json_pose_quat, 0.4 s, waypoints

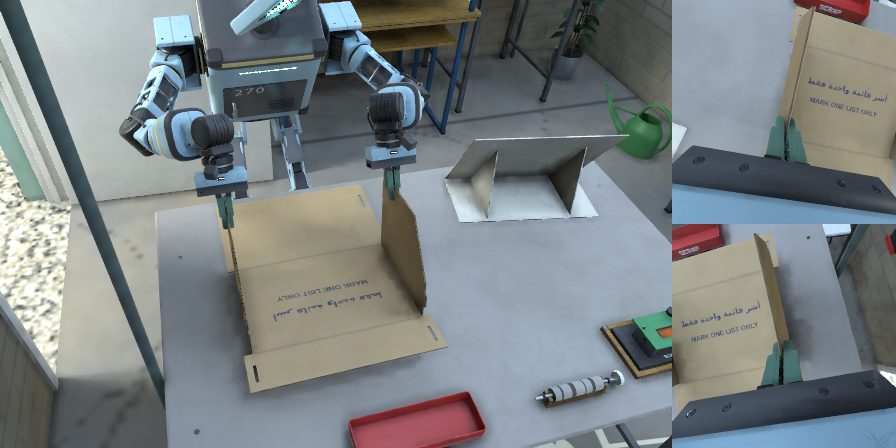R 725 -195 217, 50 0 -86, 0 -100 0, 2. L 722 206 216, 50 0 -87, 1 -100 0, 2. Base. Camera 1626 -222 1108, -67 21 -71, 27 96 3
{"right": {"position": [0.725, -0.195, 0.217], "rotation": [0.000, -0.965, 0.000, -0.261], "gripper": 0.002}, "left": {"position": [0.722, 0.206, 0.216], "rotation": [0.001, -0.966, -0.004, -0.258], "gripper": 0.002}, "base": [0.000, 0.000, 0.000]}

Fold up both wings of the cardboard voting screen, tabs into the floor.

{"right": {"position": [0.666, -0.196, 0.217], "rotation": [0.000, -0.920, 0.001, -0.393], "gripper": 0.000}, "left": {"position": [0.661, 0.205, 0.213], "rotation": [0.003, -0.922, -0.004, -0.386], "gripper": 0.000}}
